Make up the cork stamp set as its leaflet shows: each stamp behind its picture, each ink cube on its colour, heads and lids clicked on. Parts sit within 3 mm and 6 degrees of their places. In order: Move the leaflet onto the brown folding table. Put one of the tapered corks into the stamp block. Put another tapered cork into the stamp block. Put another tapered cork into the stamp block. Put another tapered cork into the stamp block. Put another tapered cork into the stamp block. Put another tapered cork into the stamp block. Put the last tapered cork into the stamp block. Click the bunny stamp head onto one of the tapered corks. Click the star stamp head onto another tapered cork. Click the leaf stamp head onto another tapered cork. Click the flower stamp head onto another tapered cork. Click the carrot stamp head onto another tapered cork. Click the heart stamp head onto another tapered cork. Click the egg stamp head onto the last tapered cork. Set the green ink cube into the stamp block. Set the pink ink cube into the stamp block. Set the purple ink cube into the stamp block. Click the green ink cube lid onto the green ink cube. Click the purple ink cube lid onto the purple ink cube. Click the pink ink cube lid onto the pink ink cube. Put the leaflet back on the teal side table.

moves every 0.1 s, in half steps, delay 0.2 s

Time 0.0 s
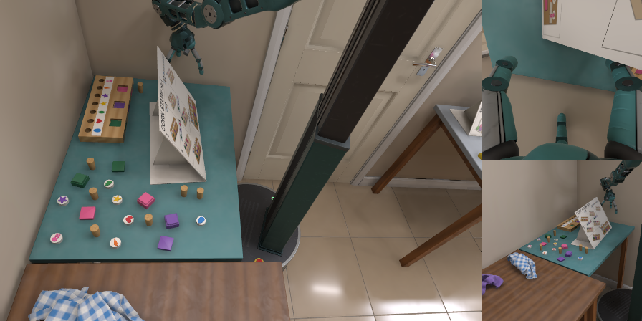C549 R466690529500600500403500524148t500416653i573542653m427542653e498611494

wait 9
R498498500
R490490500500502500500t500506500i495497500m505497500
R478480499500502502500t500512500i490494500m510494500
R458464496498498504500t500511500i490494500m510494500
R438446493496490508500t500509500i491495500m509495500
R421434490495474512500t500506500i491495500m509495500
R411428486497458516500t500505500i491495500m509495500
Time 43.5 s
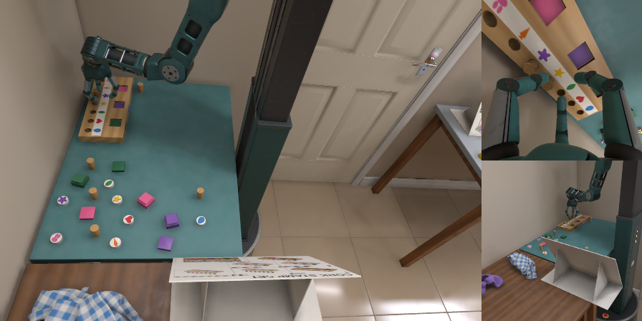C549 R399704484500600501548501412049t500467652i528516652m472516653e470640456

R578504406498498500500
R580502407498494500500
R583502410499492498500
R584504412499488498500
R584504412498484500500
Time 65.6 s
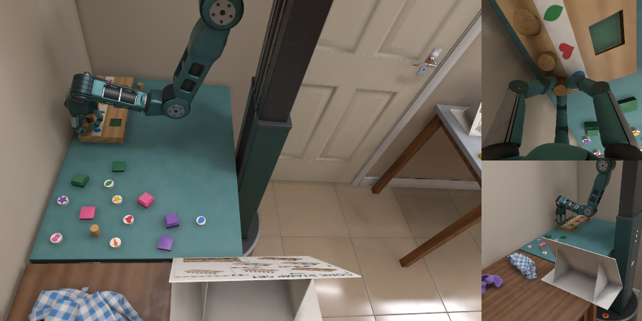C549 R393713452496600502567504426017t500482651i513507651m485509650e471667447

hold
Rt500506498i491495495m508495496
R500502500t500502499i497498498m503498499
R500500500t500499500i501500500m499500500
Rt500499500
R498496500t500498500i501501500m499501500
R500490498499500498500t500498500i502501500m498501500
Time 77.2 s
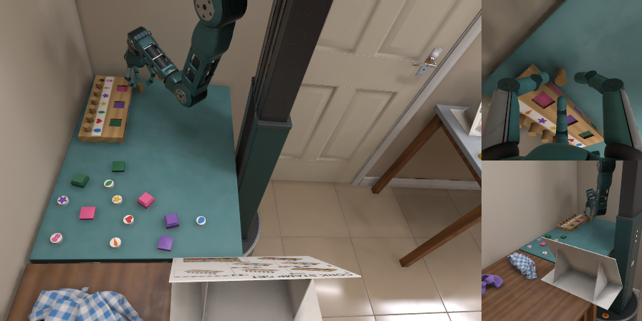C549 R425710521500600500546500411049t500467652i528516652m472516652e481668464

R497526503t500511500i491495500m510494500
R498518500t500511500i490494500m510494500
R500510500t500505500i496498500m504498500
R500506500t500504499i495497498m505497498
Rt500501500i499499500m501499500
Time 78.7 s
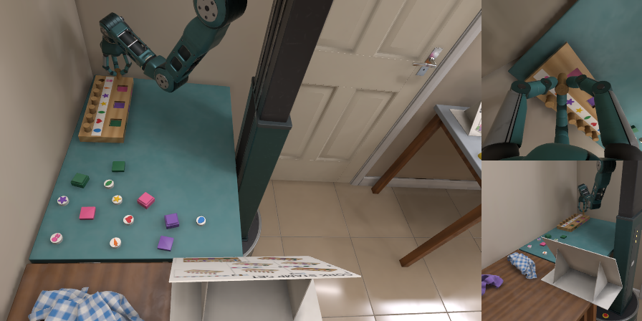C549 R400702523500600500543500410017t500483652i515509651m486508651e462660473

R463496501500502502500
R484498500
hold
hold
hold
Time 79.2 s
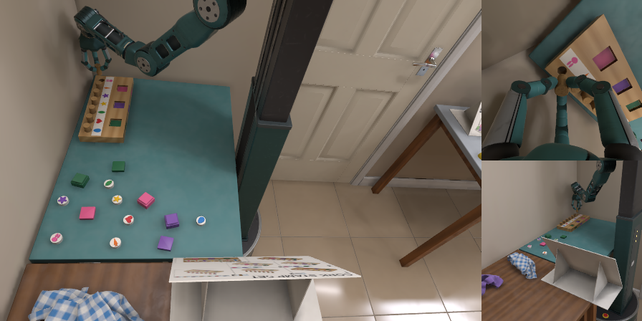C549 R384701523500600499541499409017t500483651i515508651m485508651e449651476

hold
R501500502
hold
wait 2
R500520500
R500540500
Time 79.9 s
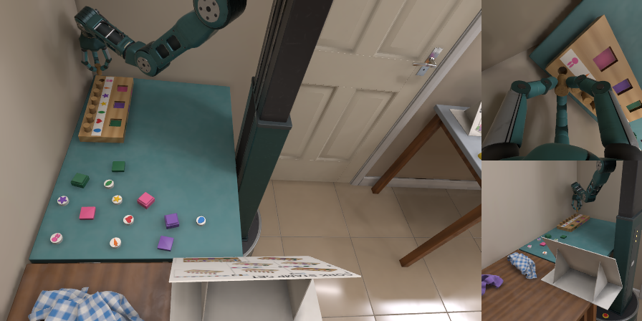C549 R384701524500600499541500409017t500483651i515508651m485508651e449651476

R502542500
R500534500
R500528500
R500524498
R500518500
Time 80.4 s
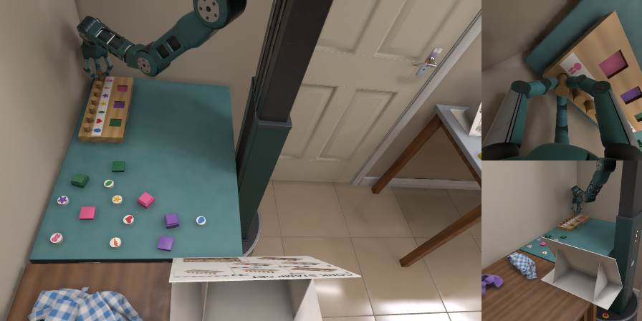C549 R384710524500600499541499409017t500483651i515508651m485508651e449651476

R500514500
hold
R500506500
hold
hold
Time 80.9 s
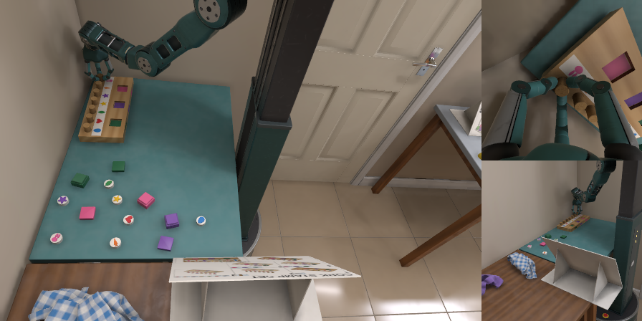C549 R384713524500600500541500409017t500484651i515508651m486508651e449651476

R500504500t500505498i494496497m506496497
Rt500499500i499500500m501500500
R498502500i501500500m499500500
R500500500t500498500i501501500m499501500
R500496500t500498500i502501500m498501500
R500490500t500497500i502501500m498501500
R502470492t500491500i508504500m492505500
R509454482502496500500t500486501i513507501m487507501
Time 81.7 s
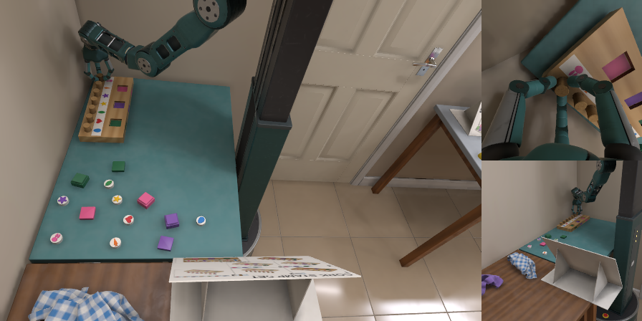C549 R384713524500600499541500409022t500481652i517510651m483510652e449651476

R520460454502488500500t500487501i512507501m488507501
R530476423500482500500
R536490400498476500500t500496500m496502500
R539500386499472498500
R541506380499472498500
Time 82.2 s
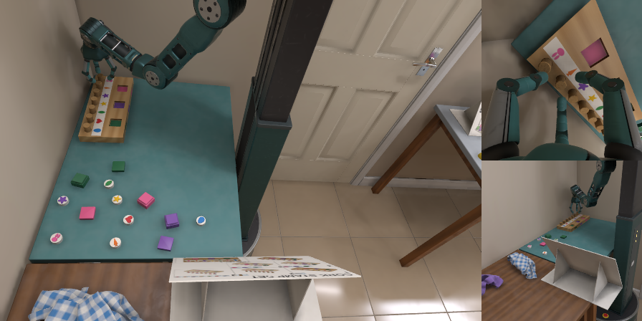C549 R389704511499600501550501413053t500465653i530517652m470517653e456658470

R537506379499472498500
R533506378498472500500
R529504377498470500500
R528504375499470498500
R524506374498470500500
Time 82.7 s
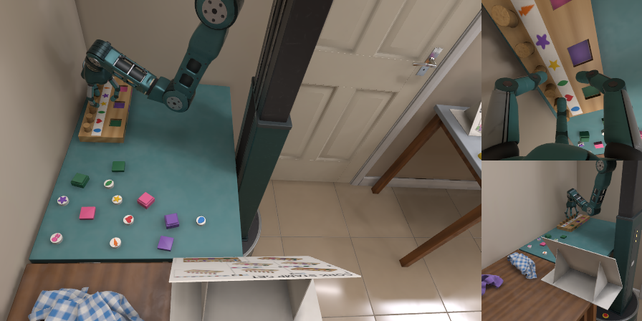C549 R400705479499600501571501429055t500464652i531518652m469518652e473667456

R520508375498472500500
R516508374498472500500
R514510373498470500500
R509512374498470500500
R506514373498470500500
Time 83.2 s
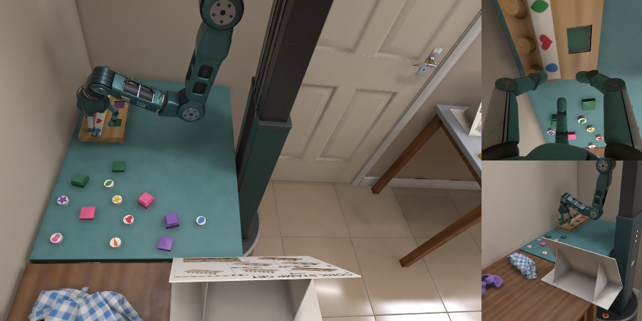C549 R406706445499600501587501452055t500464652i531518652m469518652e483670448

R502514372498470500500
R500514372498470500500
R496514371498472500500
R493512372498472500500
R489512373498472500500
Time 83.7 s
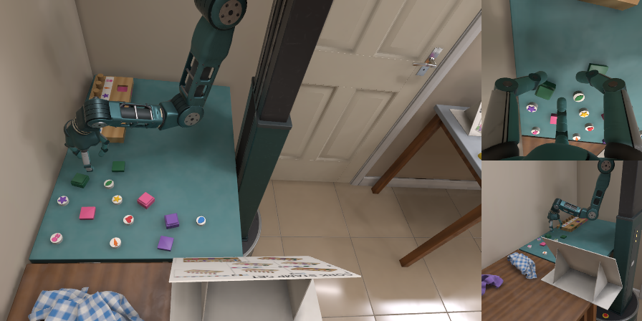C549 R407710410500600501598501478055t500464652i531518652m469518652e480669441

R487512375498470500500
R482512376498470500500
R480512375498472500500
R478512377498472501500
R479512389498476501500
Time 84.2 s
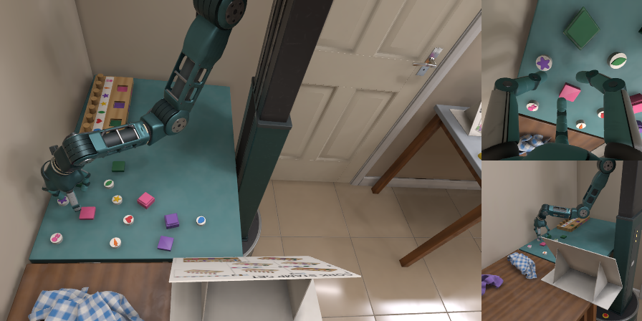C549 R404713376500600501600500505055t500464652i531518652m469518652e470662424

R480512408498480500500
R483510436498484500500
R490510460498490501500
R494506482
hold
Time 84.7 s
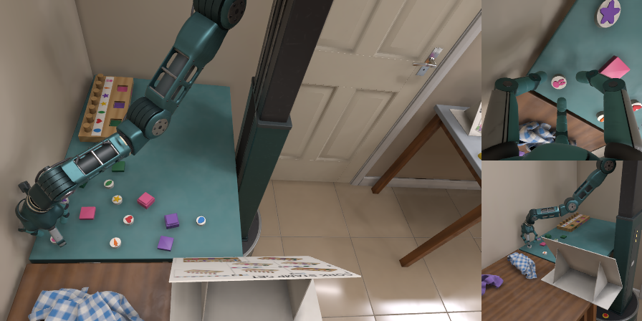C549 R400717351501600501597499524055t500464652i531518652m469518652e459647405

hold
hold
hold
hold
R498502500
hold
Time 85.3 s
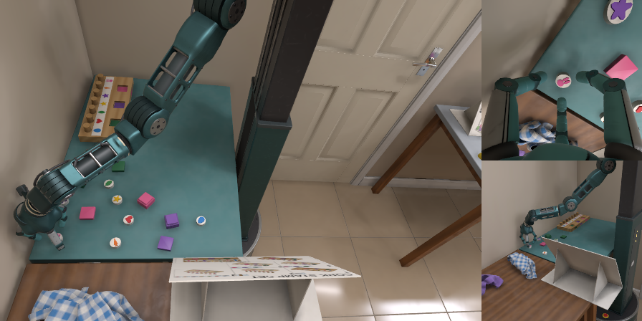C549 R399717350500600500597500525055t500464652i531518652m469518652e458645403

hold
R500512502t500503500i498499500m502499500
R501522502t500508500i493496500m507496500
R501522502t500512500i490494500m510494500
R500516500t500512500i490494500m510494500
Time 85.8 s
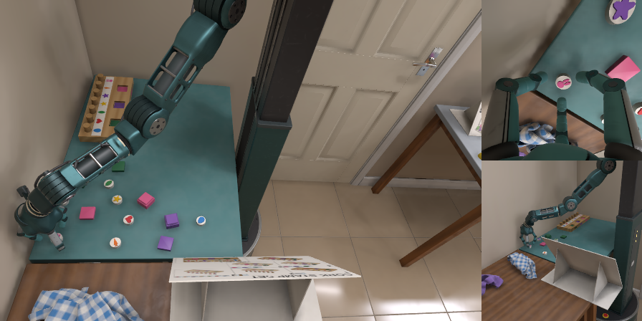C549 R399719350500600500597500525052t500466652i530517652m470517652e458645403

R500510500t500510500i490494500m510494500
R500504500t500507497i491495496m509495496
Rt500515493i480488489m520488489
Rt500524486i470483479m530483479
R510494502500508500500t500525486i469482478m531482478
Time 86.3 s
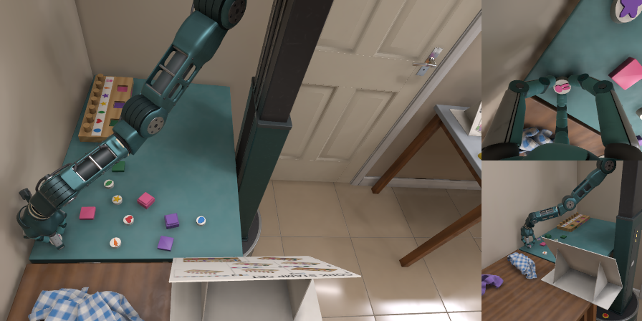C549 R399722350500600500597500525025t500480652i518510652m482511652e457643402

R526486505500520500500t500525486
R550480505500540500500
R573480506500558500500
R584488509500568500500
R584496509500568500500
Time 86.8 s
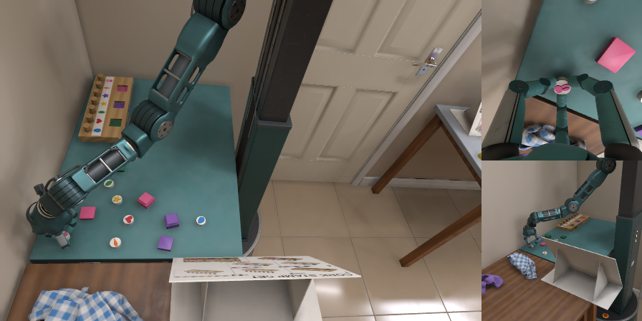C549 R407719351500600500600500503023t500481651i517510651m483510651e462648404

R562500508502552500500
R538502504502532499500
R518502503500516498500
hold
R500500500502500499500
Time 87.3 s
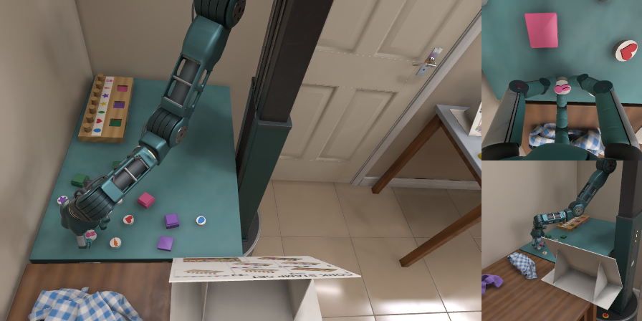C549 R424718353499600500591500458023t500481651i517510651m483510651e471652403

hold
hold
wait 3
R502500500
hold
hold
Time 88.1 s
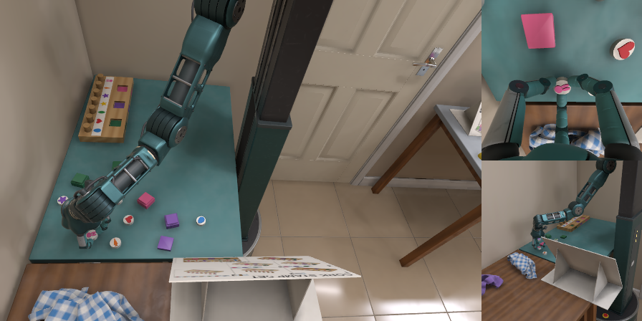C549 R424718353500600501590500457023t500481651i517510651m483510651e471651403

hold
R500508500
R500516500498500500500
R500518500
R500514500
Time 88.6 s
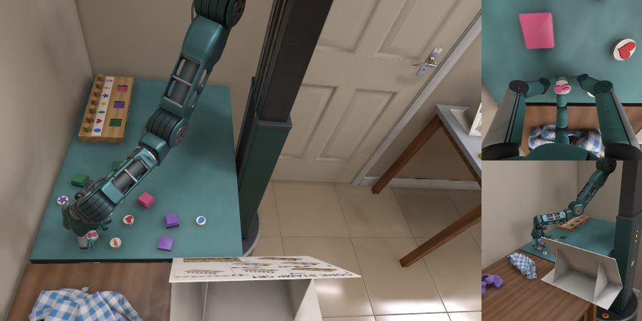C549 R424720353500600500590500457023t500481651i517510651m483510651e471651402

R500508500
R500506500
hold
hold
Rt500519490i476486485m524486485
R500500500t500507497i491495496m509495496
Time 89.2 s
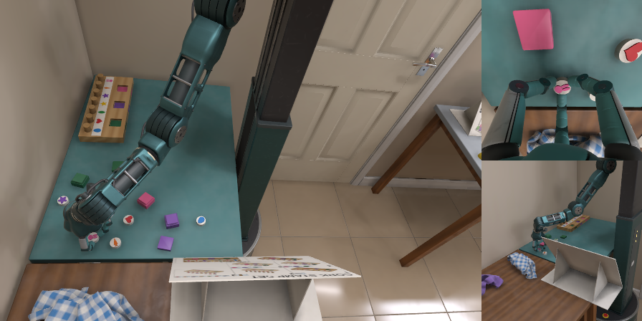C549 R424722353500600500590500457023t500481651i517510651m483510651e471651402

Rt500499500i501500500m499500500
R500498500t500499500
R501496502t500499500i501501500m499501500
R500492500500502500500t500498500i501501500m499501500
R497484497498510501500t500494500i505503500m495503500
R495478495495522503500t500487500i511506500m490506500
R492476490492542506500t500488500m490506500
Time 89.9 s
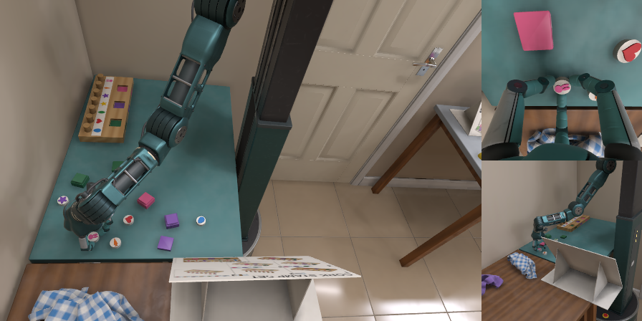C549 R424721353500600500590500456028t500478652i520511652m480511652e471651402

R487476484486560507500t500492501
R486480482482574506500
R486488482479584503500i502501500
R487490484475588502500t500499500
R489492487471588499500
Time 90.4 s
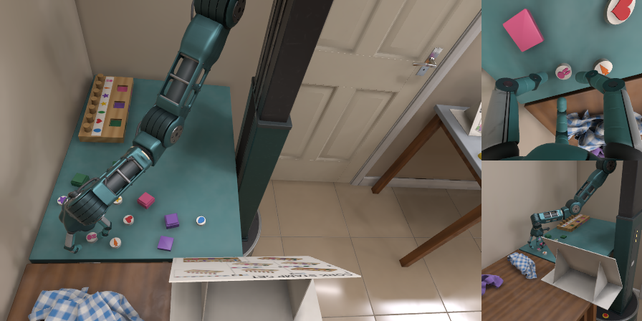C549 R422716350494599492568498427053t500465652i530517652m470517652e468646398

R490492491470588494500
R491492494474588489500m500500501
R493492494477588484500
R497496497480586480500
R500500502481588477500
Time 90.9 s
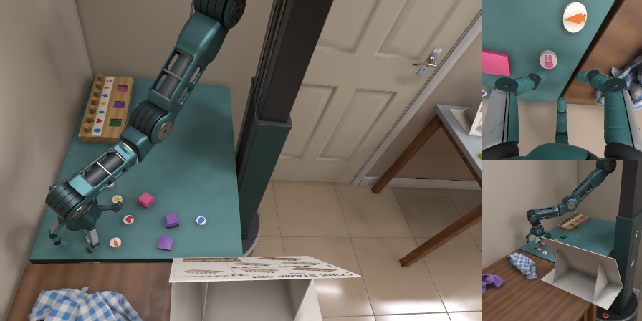C549 R418713346482595476483473405056t500464652i531518652m469518652e462642397

R501500504483588477500
R503504505486588476500
R506508508490586473500
R508506510497586472500
R509508513501588471500
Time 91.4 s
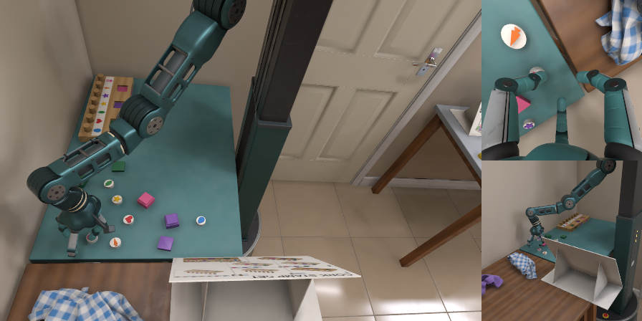C549 R418713346481595477414473456056t500464652i531518652m469518653e456642401

R511508515505588472500
R512508519509586473500
R513508520511578480500
R514510518512568485500
R511508513509550490500
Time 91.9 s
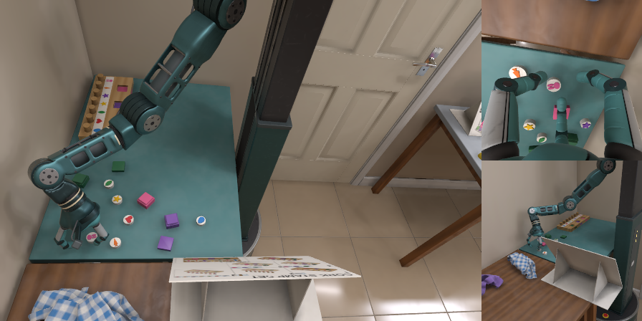C549 R421715350493599491406497535056t500464652i531518652m469518653e455646407

R506506508505530495500
R503506505502514499500
hold
hold
hold
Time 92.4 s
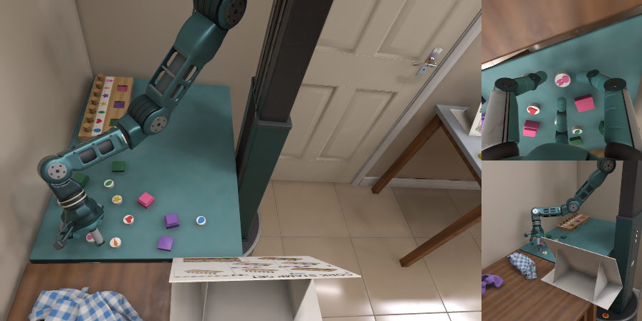C549 R424717353500600500428500570056t500464652i531518652m469518653e458650411

R500500500500504500500
R498500500500510500500
R498500500500514500500
R498500500500512500500
R498500500
R498500500500502500500
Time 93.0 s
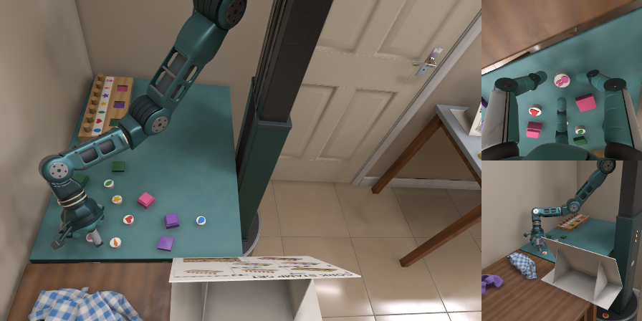C549 R424717353500600500432500573056t500464652i531518652m469518653e459651412

hold
hold
R500510500t500506500i496498501m506497500
R502522500t500511500i491495501m510494500
R502522500t500512500i490494500m511493499
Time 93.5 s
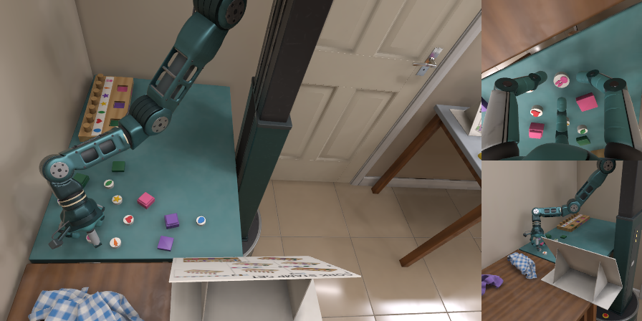C549 R423718353500600500435500576055t500464652i531518652m469518653e459651412

R500516500t500512500i489493500m511494500
R500510500t500503499i495497498m505497498
Rt500512495i484491493m515491493
R500504500t500506498i493496497m507496497
R500500502t500516494i482489491m518489491
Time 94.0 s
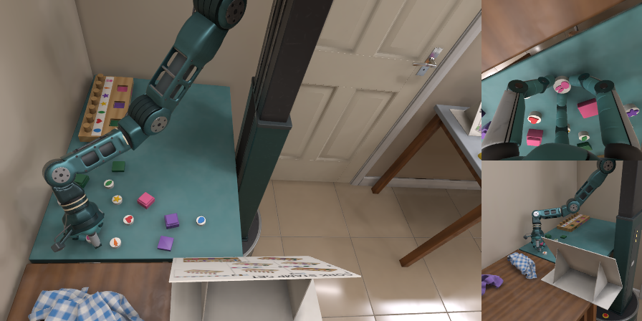C549 R423722353500600500435500576027t500478652i520511652m482510652e458651412

R497486514495494503500t500524487i471483481m529483480
R494472530492488508500t500527485i468481477m532481476
R490468555485476517500t500526485m531482477
R485472583481462524500i469482478
R481480605483452535500
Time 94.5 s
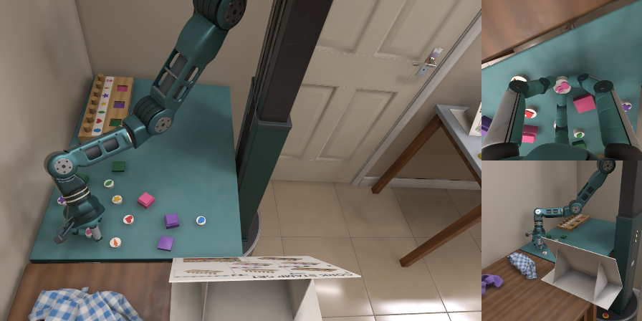C549 R423719356497600497432501573023t500481652i518510651m484509652e460654416

R478486618484448546500
R477490622492448554500
R477490622504450559500
R479490621516452558500
R477490620527456556500
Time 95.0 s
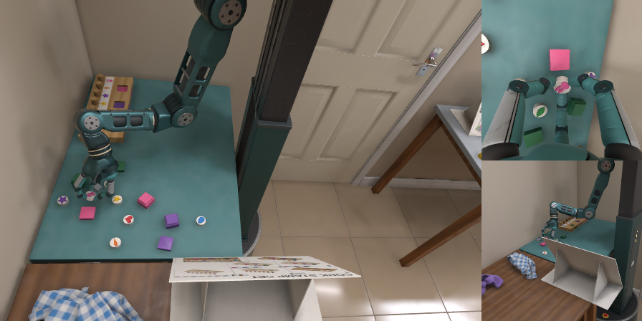C549 R415713387464589473410474535022t500481651i518510651m484509652e476667438

R476490620537460549500
R476488620550462540500
R474488619559464529500
R472488619563466520500
R472488619565468513500
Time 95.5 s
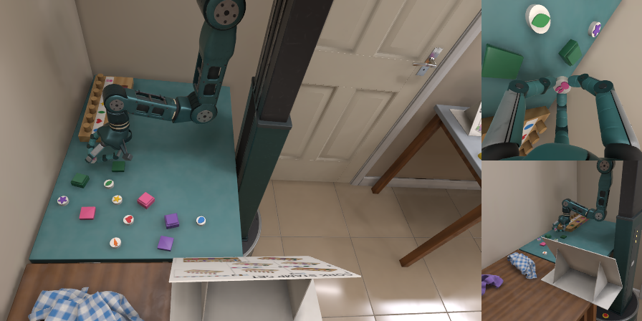C549 R408709419438575477427434484022t500481651i518510651m484509652e492671448

R472488619564468506500
R471486621562464491500
R471488621560462476500
R469490620554460466500
R467492622547456462500
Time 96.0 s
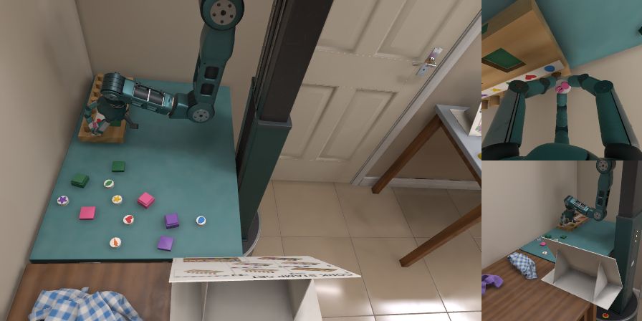C549 R401706452439579499445457429022t500481651i518510651m484509652e490671449

R469492622539452462500
R471492623531450460500
R471494623523448460500
R468496624516446463500
R470498624509444465500
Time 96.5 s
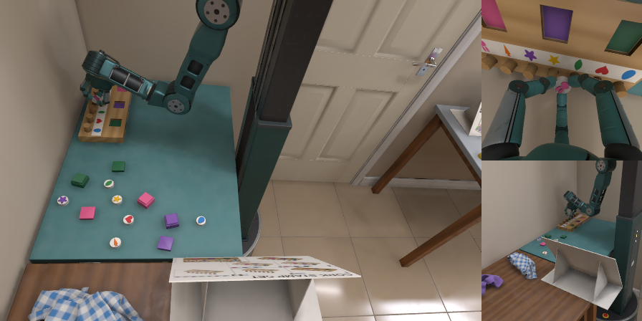C549 R393705485467594509478501402022t500481651i518510651m484509652e473667453

R471498621505444466500
R474498611499450471500
R478500593495456478500
R483500566495468486500
R490500541498482493500
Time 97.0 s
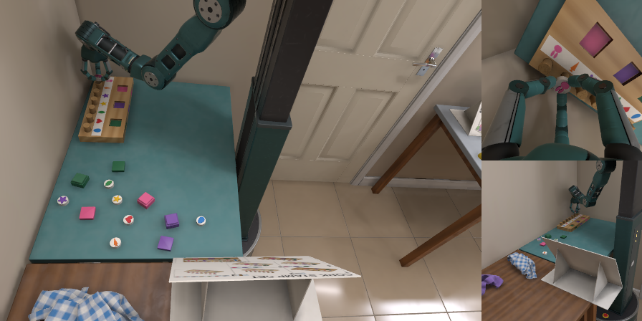C549 R386705516495600502528504404022t500481651i518510651m484509652e455657469

R495500519499492498500
R499500506500496500500
hold
hold
R500508500500504500500
